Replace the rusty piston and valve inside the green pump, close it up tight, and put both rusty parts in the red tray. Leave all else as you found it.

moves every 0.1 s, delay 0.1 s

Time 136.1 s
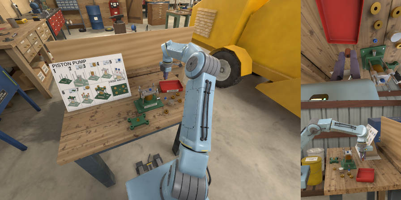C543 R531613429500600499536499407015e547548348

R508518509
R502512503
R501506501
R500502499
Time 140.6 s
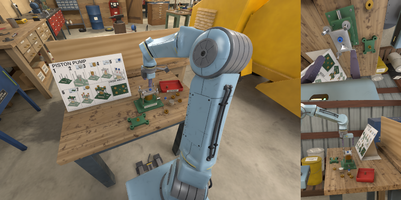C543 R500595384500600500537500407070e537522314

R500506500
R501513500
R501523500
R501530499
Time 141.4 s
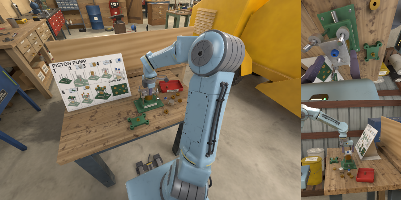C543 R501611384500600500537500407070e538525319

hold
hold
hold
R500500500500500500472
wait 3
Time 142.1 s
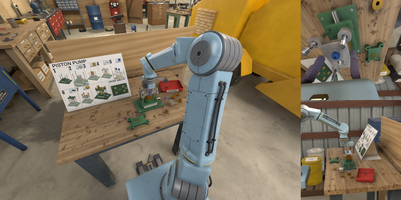C543 R500612384500600500537500407070e538526321

hold
hold
hold
hold
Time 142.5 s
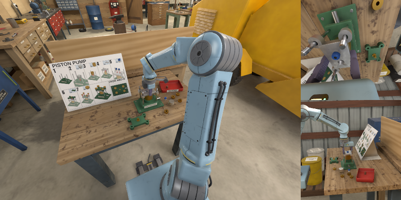C543 R500612384500600500537500407055e538526321

hold
hold
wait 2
R500492500
R500484500
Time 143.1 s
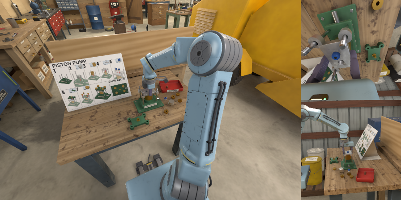C543 R500612384500600500537500407055e538525321

R499477500e502496492
R500473500
R500471500
R499471499
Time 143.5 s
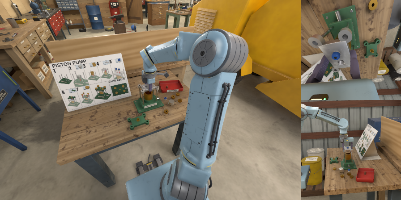C543 R500602385500600500537500407055e539524318

R498472499
R495474498
R487479494
R477487489
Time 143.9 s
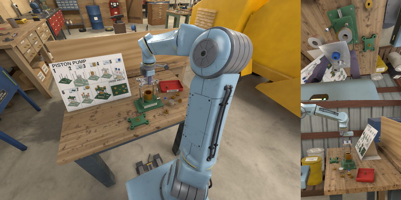C543 R499590384500600500537500407055e537522314

R467501484
R460514481
R456520478
R455521478
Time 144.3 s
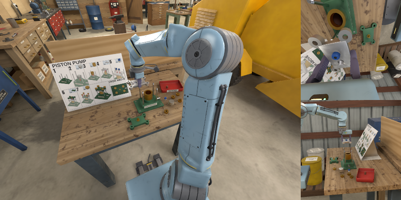C543 R483592377500600500537500407055e532521313

R458522480
R461526481
R468535485
R476542489
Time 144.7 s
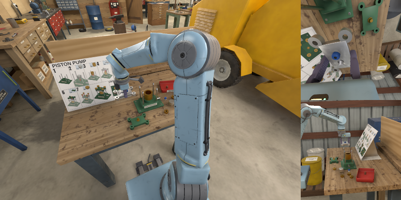C543 R465604368500600500537500407055e525524318

R487548494e491515525
R494550497
R499548500
R500542500
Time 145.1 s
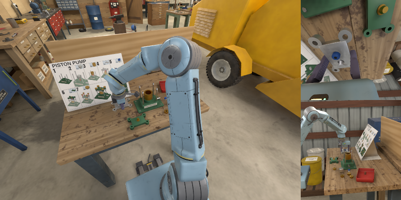C543 R460622366501600500537500407055e520530329

R501530500
R501518500
R500510500
R500508500
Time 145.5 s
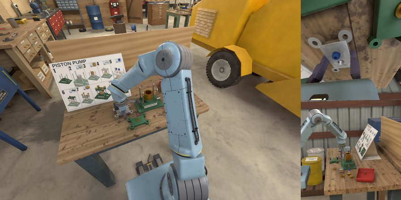C543 R460637366500600500537500407055e517535335

R500504500
hold
hold
R500501500
R500502500
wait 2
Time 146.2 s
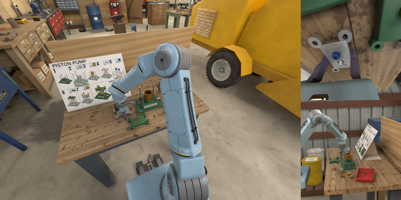C543 R460639366500600500537500407055e516536336

R500503500500500500515
hold
hold
hold
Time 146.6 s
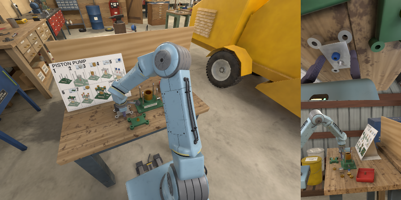C543 R460639366500600500537500407070e516536336

R500498500
R501491498
R501478498
R501464499
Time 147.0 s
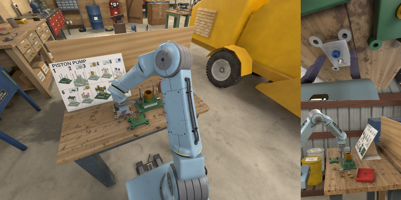C543 R460636365500600500537500407070e516535335

R501455500
R503451501
R511454505
R522459510
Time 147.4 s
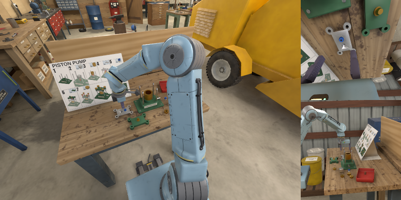C543 R461616366500600500537500407070e521528326

R532467515
R538475519
R542480520e520495491
R544480521
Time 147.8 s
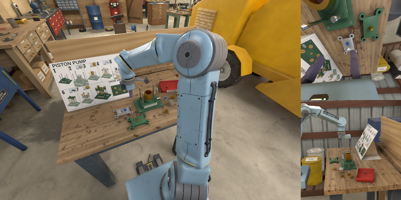C543 R476603373500600500537500407070e528523317

R542482521
R540486520
R535496517
R526511512
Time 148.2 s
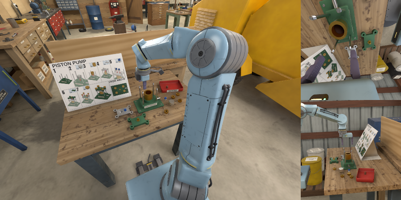C543 R495596381500600500537500407070e535522314

R515521507
R507521503
R502515501
R500509500
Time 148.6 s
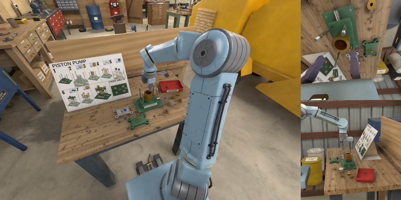C543 R501603384500600500537500407070e538523317

R499504500
R499501500
hold
hold
R500507500
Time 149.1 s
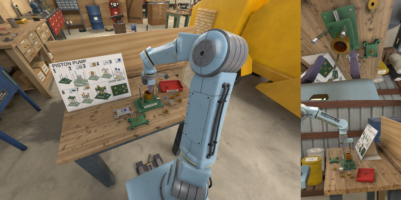C543 R500605384500600500537500407070e539524318

R501516500
R501524500
R500526500
R499519502
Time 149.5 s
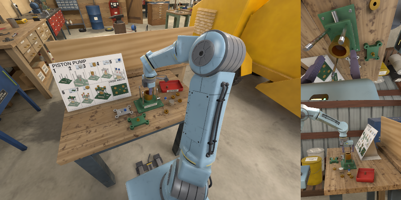C543 R501611384500600500537500407070e539525320

R499511503
R499504502
hold
hold
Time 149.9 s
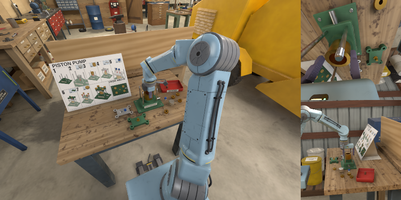C543 R500617384500600500537500407070e539527324

R500500501500500500472
hold
hold
hold
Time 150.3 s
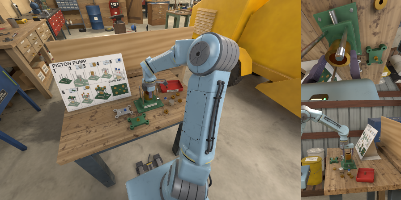C543 R500617385500600500537500407056e539527324

R500500500
hold
hold
hold
R500493500
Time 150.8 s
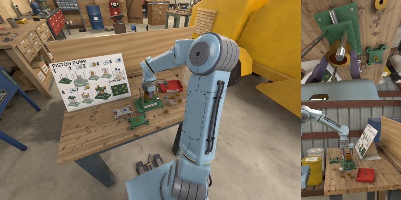C543 R500617385500600500537500407056e539527324

R500485500
R500477500
R500473498
R502474493
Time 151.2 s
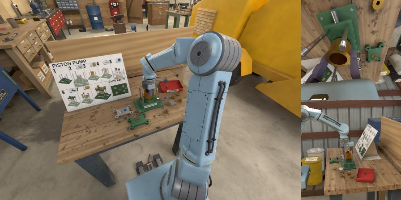C543 R500612384500600500537500407056e539526321

R506479487e502491480
R511491475
R515503464
R517511459
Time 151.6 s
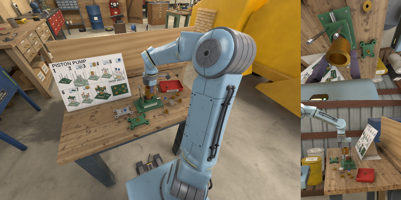C543 R502604380500600500537500407056e539521312

R517517460
R514527468
R509535480
R505539490
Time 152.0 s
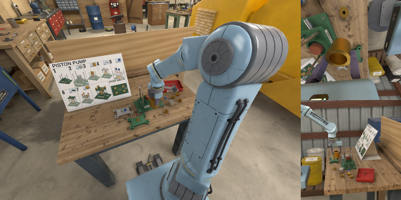C543 R509612362500600500537500407056e536517299

R501535497
R499524500
R500514500
R500508500
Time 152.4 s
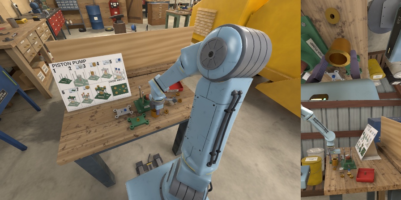C543 R510628359500600500537500407056e539520307

R500506501
R500503500
hold
hold
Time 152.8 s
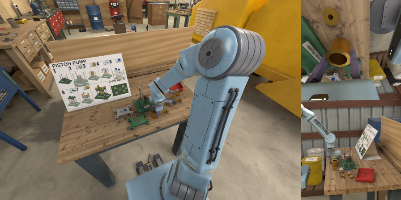C543 R510630359500600500537500407056e539520310

R500503499500500500514
hold
hold
hold
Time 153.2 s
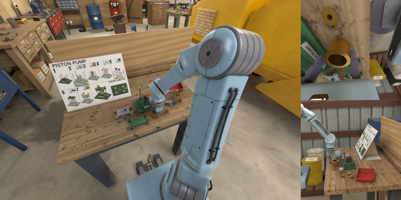C543 R510631359500600500537500407070e539521310

R500496499
R501490498
R501478498
R500465499
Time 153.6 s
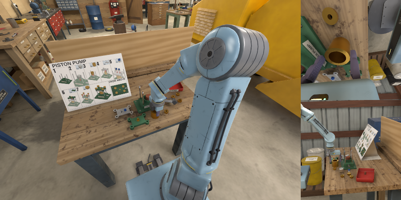C543 R510628358500600500537500407070e539520308

R498460505500499500478
R495463514499496500500
R491474526499493500500
R487486538500490500500e514511535
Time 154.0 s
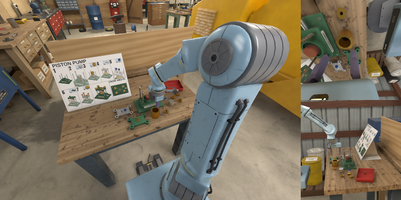C543 R510613361500600500539500408058e536517298

R485496545500488500500
R484499547500487500500
R486500538500489500500
R491501526500493500500
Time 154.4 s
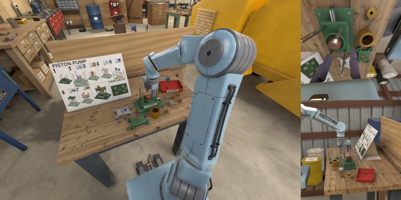C543 R503610381500600500556500417048e541523316

R496501515501496500500
R498503506
R499503500
hold
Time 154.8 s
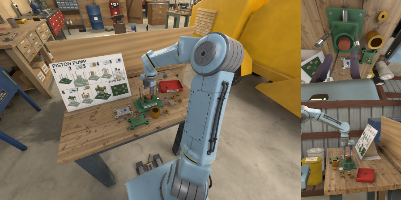C543 R501611387500600500560500420048e542527323

hold
hold
R500507500
R500514500
R500523500
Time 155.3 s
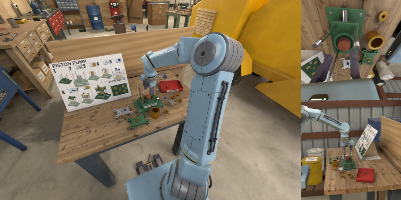C543 R501612387500600501560501420048e542527324

R500527500
R500521501
R499512502
R498504502500500500500
